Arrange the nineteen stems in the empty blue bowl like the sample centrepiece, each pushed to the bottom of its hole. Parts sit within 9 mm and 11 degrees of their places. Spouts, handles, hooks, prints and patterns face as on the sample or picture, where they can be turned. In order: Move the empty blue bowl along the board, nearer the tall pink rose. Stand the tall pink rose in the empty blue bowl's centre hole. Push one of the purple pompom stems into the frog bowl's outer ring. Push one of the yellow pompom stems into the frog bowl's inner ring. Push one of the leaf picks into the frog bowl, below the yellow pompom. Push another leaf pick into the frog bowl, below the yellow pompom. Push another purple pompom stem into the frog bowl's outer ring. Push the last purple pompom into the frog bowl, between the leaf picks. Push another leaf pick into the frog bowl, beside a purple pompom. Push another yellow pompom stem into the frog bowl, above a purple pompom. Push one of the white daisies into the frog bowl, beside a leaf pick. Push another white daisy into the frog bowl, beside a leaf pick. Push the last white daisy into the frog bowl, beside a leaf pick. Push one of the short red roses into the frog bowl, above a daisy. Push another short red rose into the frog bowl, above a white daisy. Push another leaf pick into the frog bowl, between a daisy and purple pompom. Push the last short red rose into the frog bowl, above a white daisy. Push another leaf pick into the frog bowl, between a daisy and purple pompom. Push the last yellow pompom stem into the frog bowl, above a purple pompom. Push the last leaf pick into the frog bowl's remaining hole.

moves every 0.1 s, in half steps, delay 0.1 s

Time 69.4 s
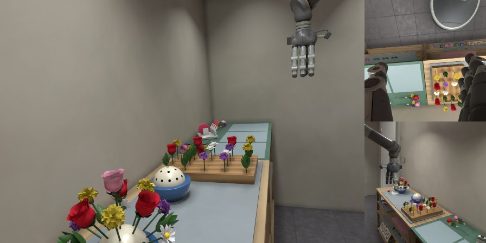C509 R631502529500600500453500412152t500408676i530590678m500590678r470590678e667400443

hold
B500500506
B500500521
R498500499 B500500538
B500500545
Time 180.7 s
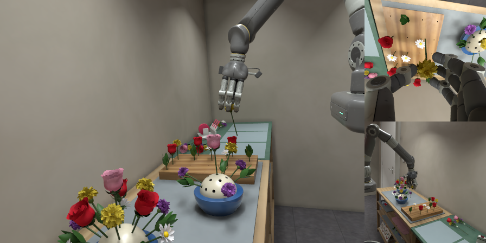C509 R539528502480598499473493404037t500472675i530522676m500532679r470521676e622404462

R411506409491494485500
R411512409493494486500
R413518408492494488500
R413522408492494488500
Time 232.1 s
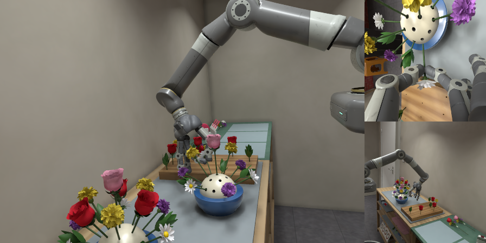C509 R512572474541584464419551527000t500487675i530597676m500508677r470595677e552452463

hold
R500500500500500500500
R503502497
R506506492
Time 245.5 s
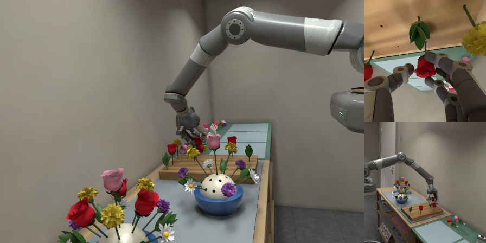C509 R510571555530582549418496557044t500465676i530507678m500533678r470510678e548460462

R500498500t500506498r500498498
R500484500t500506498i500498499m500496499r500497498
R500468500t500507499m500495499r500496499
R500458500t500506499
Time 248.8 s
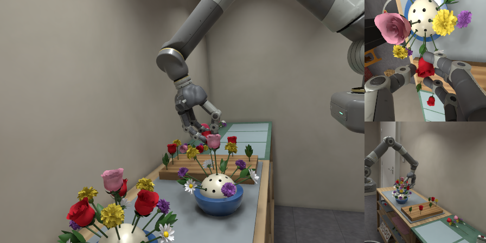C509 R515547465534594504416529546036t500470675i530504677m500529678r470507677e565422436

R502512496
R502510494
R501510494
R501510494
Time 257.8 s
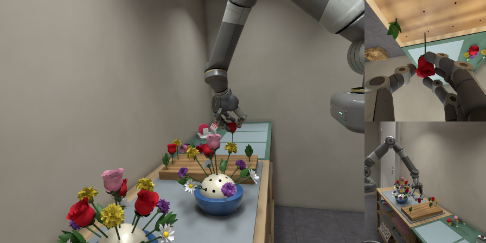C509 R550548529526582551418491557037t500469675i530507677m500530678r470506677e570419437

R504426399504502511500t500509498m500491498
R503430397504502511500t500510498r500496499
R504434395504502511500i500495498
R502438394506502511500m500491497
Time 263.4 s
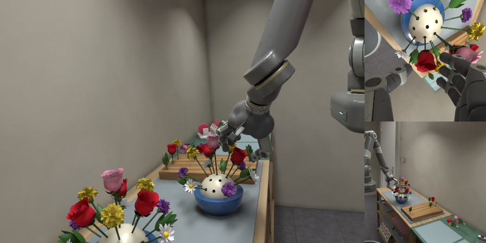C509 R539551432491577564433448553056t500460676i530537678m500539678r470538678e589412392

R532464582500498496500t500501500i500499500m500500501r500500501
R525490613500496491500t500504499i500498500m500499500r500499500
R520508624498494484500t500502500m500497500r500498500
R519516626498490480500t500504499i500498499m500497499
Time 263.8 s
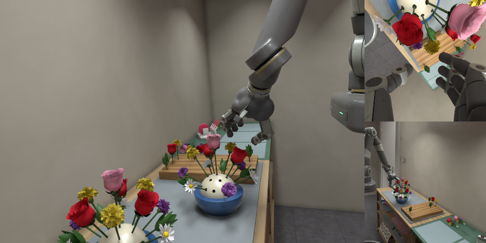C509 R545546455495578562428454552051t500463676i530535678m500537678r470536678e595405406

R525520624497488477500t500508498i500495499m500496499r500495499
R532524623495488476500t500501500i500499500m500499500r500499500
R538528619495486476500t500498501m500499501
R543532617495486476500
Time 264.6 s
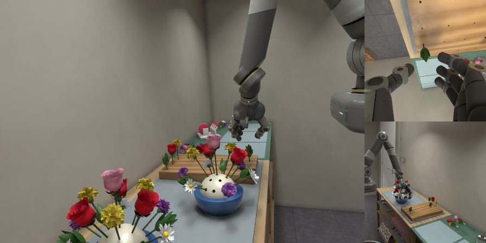C509 R562559505512581557409486539047t500464676i530533678m500534678r470534678e576413423

R517546573495492487500
R510536543497494492500
R503520519
hold
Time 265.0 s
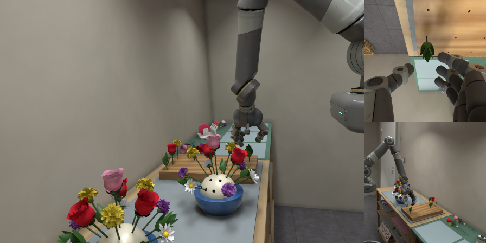C509 R566568519516582555406496535047t500464676i530533678m500534678r470534678e563424435

hold
hold
R497514501
R497528501
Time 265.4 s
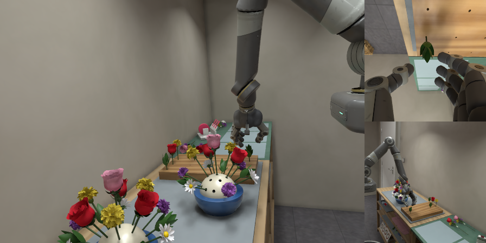C509 R565569519516582555406495534047t500464676i530533678m500534678r470534678e561426434

R497532501
R500530500t500501500m500499500
R500528500t500504499i500499500m500497499r500498500
R498524499t500503500i500497500m500496500r500497500
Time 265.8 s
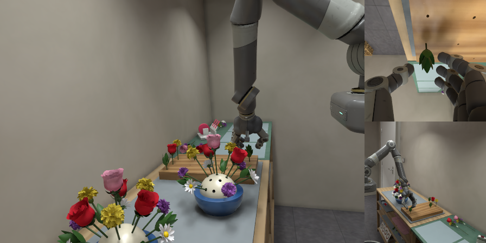C509 R565576519516582555406495534045t500465676i530533678m500533678r470533678e553435429

R498514499t500511500i500489500m500488500r500488500
Rt500511500i500488500m500488500r500488500
Rt500512500i500488500m500488500r500488500
Rt500501499i500501500m500499499r500501500
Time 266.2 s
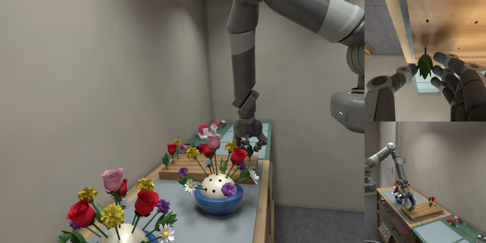C509 R565578519516582555406495534029t500473676i530522678m500525679r470521678e551439427

Rt500504498i500502499m500496498r500502499
Rt500508496i500501498m500493496r500500498
hold
Rt500510497i500496499m500491497r500496499
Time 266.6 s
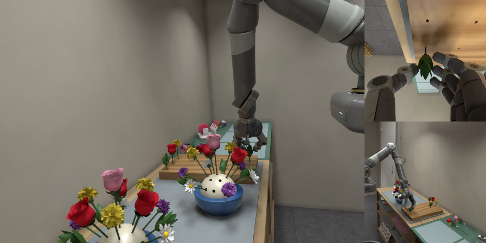C509 R565578519516582555406495534027t500475675i530522677m500525678r470522677e551439427

hold
R502498501t500508498m500490498
R502484501
R500468500i500499500m500489497r500499500
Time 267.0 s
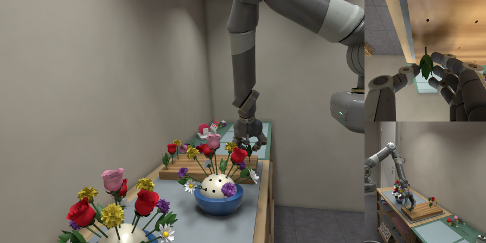C509 R565577519516582555406495534025t500477675i530519676m500526678r470519676e552436428

R500458500t500507498m500488497
R503454499i500499500r500499500
R501452492501500498500r500499500
R501450478
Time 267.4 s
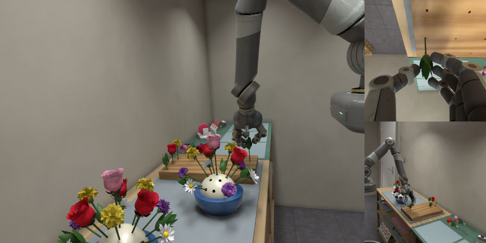C509 R565568519516582555406495534024t500477675i530518676m500525678r470518676e561426433

R500444450t500508498i500499500r500499500
R501440422
R488444401501504503500
R477450392503510508500
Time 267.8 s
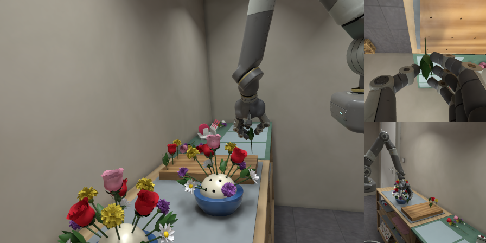C509 R565555506516582555406495534024t500478675i530518676m500525679r470517676e577413430

R470460389504518515500
R471468385506526520500i500499500m500487496r500499500
R477474381508530523500
R483478379508532527500
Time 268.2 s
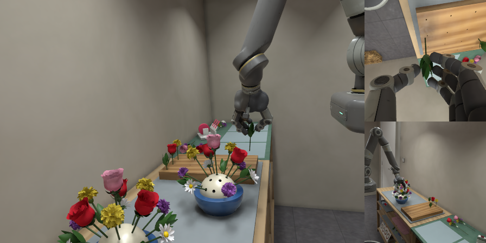C509 R558546477513581557416479550024t500478675i530517676m500525679r470516676e594403419

R490480378507534529500
R496484378507534529500
R501488376507536529500
R506490376508536532500
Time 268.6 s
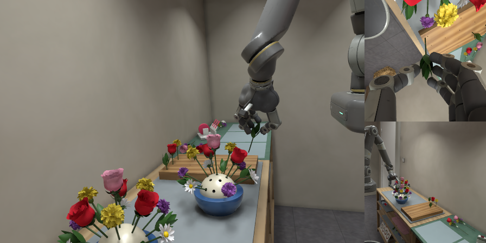C509 R557542450510580559438458567024t500478675i530517676m500525679r470516676e601401412

R512494377507538534500
R520500378506540535500
R522506383507540538500
R519516391507540540500
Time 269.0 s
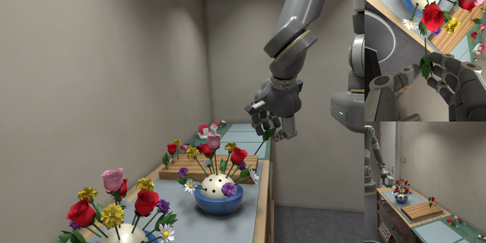C509 R561541424505578562473441576024t500478675i530517676m500525679r470516676e604402403

R500532395504542541500
R476548405503540538500
R452572435504538537500
R436588472503534534500
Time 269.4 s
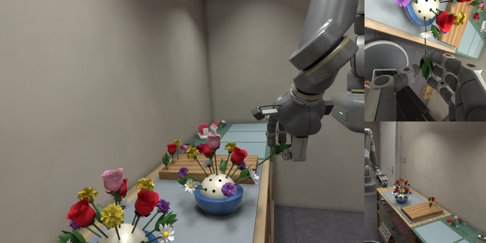C509 R558548406501577564510436576024t500478675i530517676m500525679r470516676e599408391

R435588509502528531500
R442580534500522526500
R458558536498516519500
R472538529499510513500
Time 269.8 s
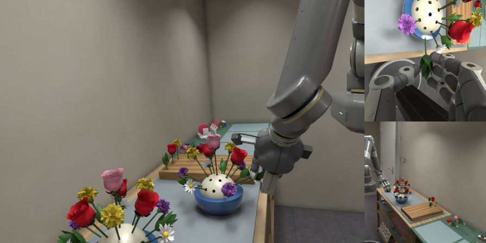C509 R545568409500575566540439569024t500478675i530517676m500525679r470516676e583425374

R487518516499504508500e495516482
R497506507e505504489
hold
hold
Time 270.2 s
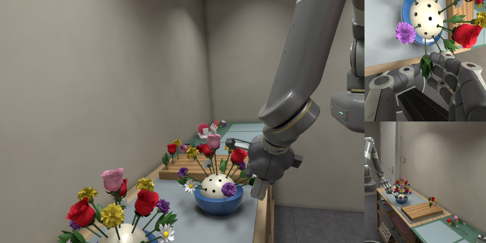C509 R543570411498575566543441568024t500478675i530517676m500525679r470516676e582427372

hold
hold
R495502507
R488504512e500508491
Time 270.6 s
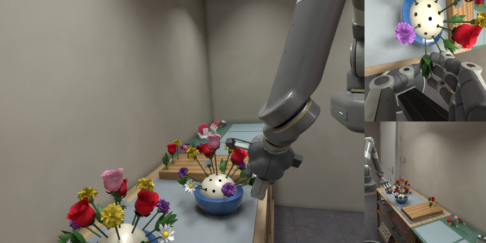C509 R543570411498575566543441569024t500478675i530517676m500525679r470516676e582427372

R488506512e501510487
R493506510e501510487
R493506510e500510489
R493506510e500510489
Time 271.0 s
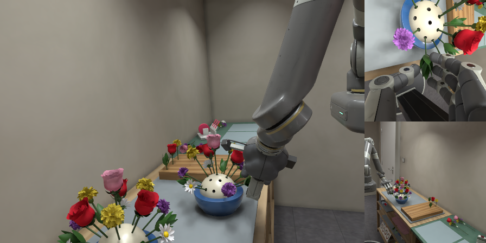C509 R540572414498575566543441568024t500478675i530517676m500525679r470516676e582429370

R493506510e500510489
R492506509e498510488
R491506511e498512488
R489508515e496514489
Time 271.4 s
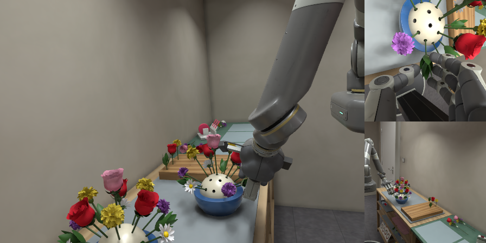C509 R539573416498575566543441568023t500478675i530517676m500524678r470516676e582431367

R487510516e494516489
R487512516e494516489
R486512518e493516491
R487510516e495514491
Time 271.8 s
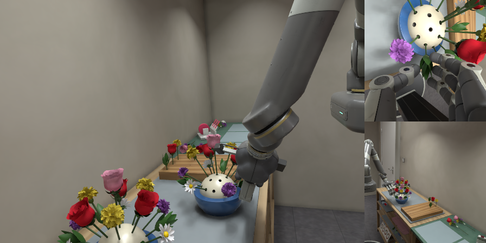C509 R536575419498575566543441568023t500478675i530517676m500524678r470516676e581435365

Re496508494
hold
hold
hold
R498502506t500505498m500490497
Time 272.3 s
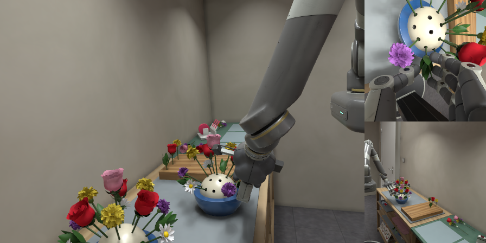C509 R536575419498575566543441568023t500478675i530517676m500524678r470516676e581435364

R498500504t500502499m500497499e506506492
Rt500499500i500501500m500501500r500501500
Rt500498500i500502500m500502500r500502500
Rt500497500i500504500m500503500r500504500
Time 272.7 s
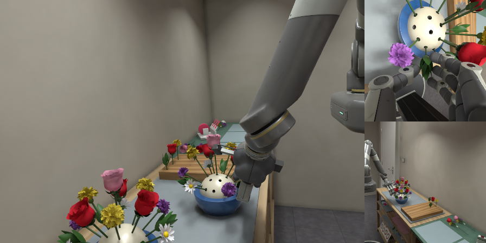C509 R536575419498575566543441568026t500477675i530517676m500526678r470516676e582436363

Rt500496500i500505500m500503500r500505500
Rt500492500i500509501m500506500r500510501
Rt500493501i500509502m500504500r500509502
Rm500501500r500508502
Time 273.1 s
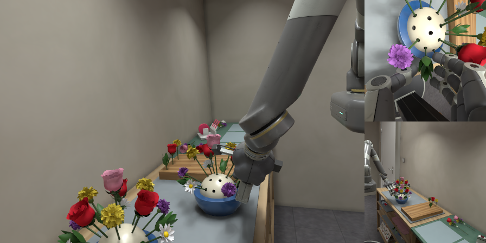C509 R536575420498575566543441568038t500470675i530526677m500531678r470525677e582436363

R501498498t500498501i500504501
R506486485
R514470473500498500500m500499500
R514450473501492494500
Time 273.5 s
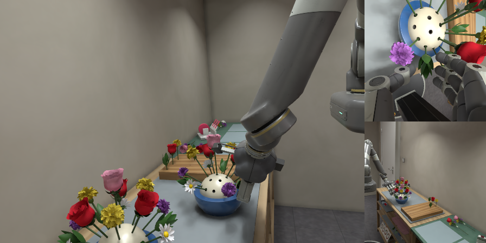C509 R537572417498575566543441569040t500468676i530529678m500531678r470529678e585433363

R507430483499486487500t500496500i500505501m500503500r500505500
R500406496498478480500t500490500i500511501m500510500r500511500
R494390508499472473500i500510500
R485388530501466468500
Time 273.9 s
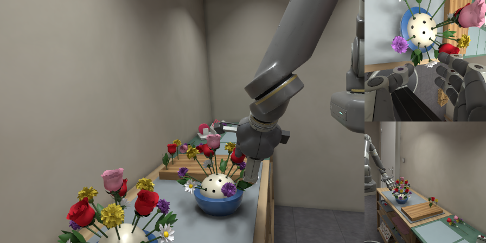C509 R537552415498577564522438575054t500461676i530538679m500538678r470538678e594417376

R470394554500462465500
R457414579499460462500
R449436598499456462500
R444458609499454462500
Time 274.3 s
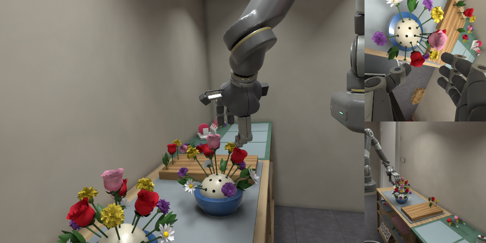C509 R529533431499578562480439576059t500458676i530540678m500540678r470540678e597407394

R443474611499454462500
R443486612499454462500
R443494612499454462500
R444504613498452464500
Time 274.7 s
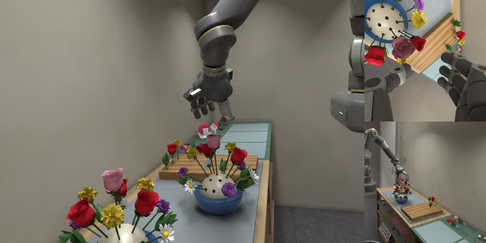C509 R516529456501580561439453563059t500458676i530540678m500540678r470540678e588408404

R444510613498452464500
R442516614497454466500
R442522614496456468500
R443528612497458471500
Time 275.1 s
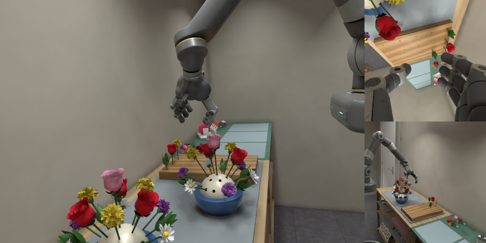C509 R504533481502581559411475537059t500458676i530540678m500540678r470540678e575414414

R443532611497460472500
R444538609497464477500
R447542608497470481500
R448548606498480488500
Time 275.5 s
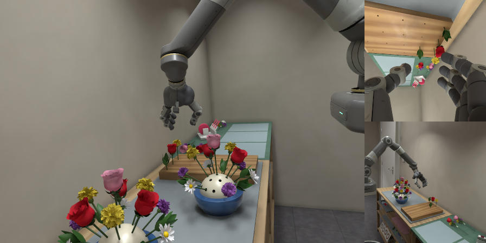C509 R492541505503582557401495512059t500458676i530540678m500540678r470540678e561426429

R447554601
R450564594
R456570581
R472564555
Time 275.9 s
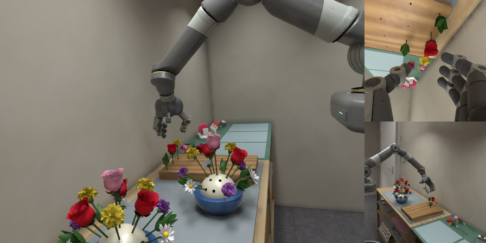C509 R482554527503582557400497509059t500458676i530540678m500540678r470540678e550443444

R484550528
R492528508
hold
hold
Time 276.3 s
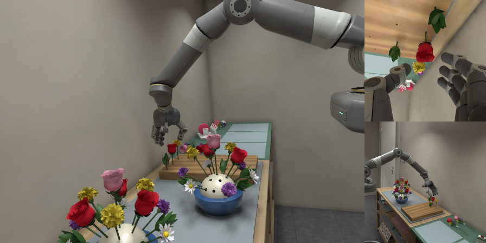C509 R480561531502582557400496509059t500458676i530540678m500540678r470540678e547449447

hold
hold
hold
R500516500
R500530500
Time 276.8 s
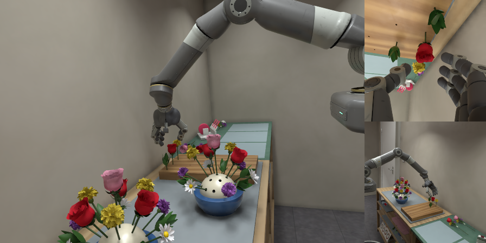C509 R479561530502582557400496509059t500458676i530540678m500540678r470540678e547449446

R500534500
R500530500t500501500m500499500
R502526501t500504500i500498500m500498500r500498500
R503524499i500497500m500496500r500496500
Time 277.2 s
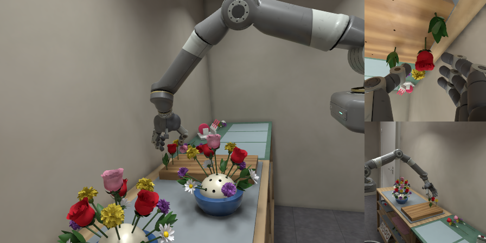C509 R479568530502582557400496509059t500458676i530540678m500540678r470540678e545454447

R500516500t500505500i500495500m500495500r500495500
Rt500506500i500495500m500494500r500495500
Rt500506500i500495500m500494500r500495500
Rt500506500i500495500m500494500r500494500
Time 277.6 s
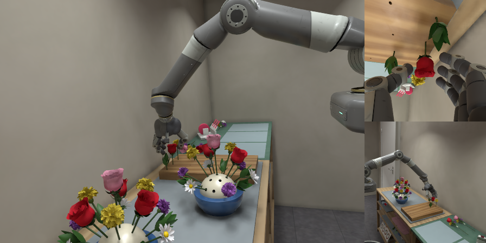C509 R479571530502582557400496509047t500464676i530535678m500535678r470535678e544455447

Rt500506500i500495500m500494500r500494500
Rt500506500i500495500m500494500r500494500
Rt500500499i500495500m500500499r500494500
Rt500500499i500495500m500500499r500494500
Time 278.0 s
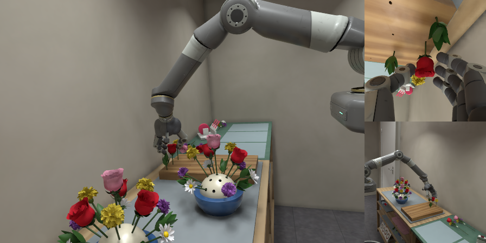C509 R479571530502582557400496509039t500468677i530529678m500531679r470528678e544455447

Ri500495500r500494500
Ri500495500r500494500
Ri500495500r500494500
Ri500495500r500494500
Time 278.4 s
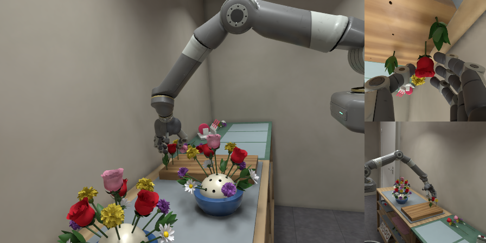C509 R479571530502582557400496509041t500468676i530523678m500532678r470521678e544455447

Ri500495500r500494500
Ri500495500r500494500
Ri500495500r500494500
Ri500495500r500494499
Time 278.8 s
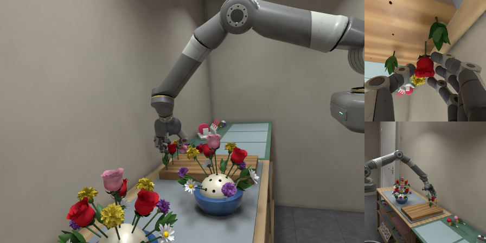C509 R479571530502582557400496509041t500468676i530518678m500532678r470515679e544455447

Ri500495500r500494499
Ri500495500r500494499
Ri500495500
Ri500495500r500497500
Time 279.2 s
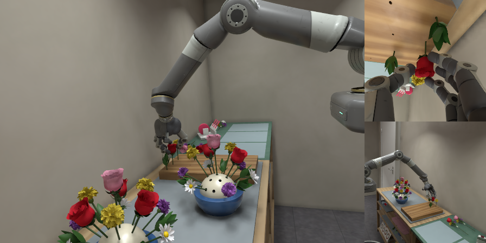C509 R479571530502582557400496509041t500467676i530512678m500532678r470509678e544455447

Rt500502500i500499500r500499500
Rt500506499i500498499m500497500r500498499
Rt500509498i500497498m500496499r500497498
R502498501m500496499
R500484500t500508498i500496498m500495499r500496498
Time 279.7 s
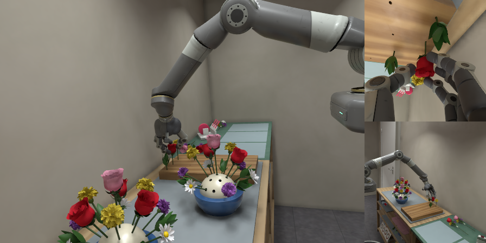C509 R479571530502582557400496509038t500469676i530510678m500531678r470508678e544455447

R500468500
R501456498
R502454496r500495499
R501450487499496497500
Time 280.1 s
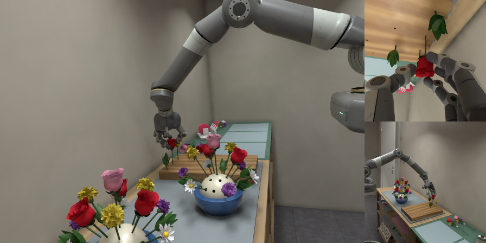C509 R480562530501582557400496509037t500470676i530510678m500530678r470507678e547449446

R503446473498490495500
R507436449496482489500
R508426425495476487500t500508498i500495499m500495499r500496498
R510424411494470484500t500509498
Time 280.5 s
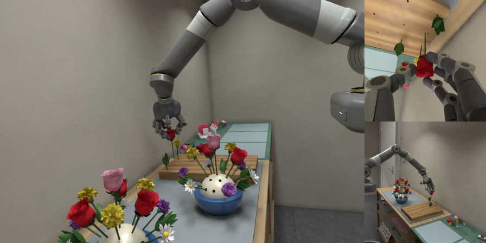C509 R481548519499583555400502495036t500470675i530510678m500530678r470506678e554437441

R511426404493466482500t500510497i500494498m500494499r500495498
R512428401493462482500t500510497
R513430399493460482500t500511497i500494498m500493499r500494498
R514434397493460482500
